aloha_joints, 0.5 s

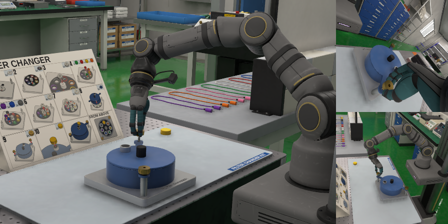R joints 18 48 37 71 9 78 -106, 500 133 115, 0 0 -100, -43 90 0, 19, tips 13 22 104, 21 54 106, 5 54 105. Torso joints 501. Base. Camera -423 1173 537, 60 -76 -26, -77 -63 4
[0.308, 0.830, 0.651, 1.237, 0.163, 1.363, -1.856, 0.24, 0.013, 0.022, 0.104, 0.021, 0.054, 0.106, 0.005, 0.054, 0.105, 0.501, 0.000, 0.000, 0.000]

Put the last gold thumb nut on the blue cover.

[0.308, 0.848, 0.646, 1.248, 0.158, 1.340, -1.868, 0.05, 0.014, 0.034, 0.102, 0.019, 0.047, 0.104, 0.005, 0.050, 0.104, 0.501, 0.000, 0.000, 0.000]
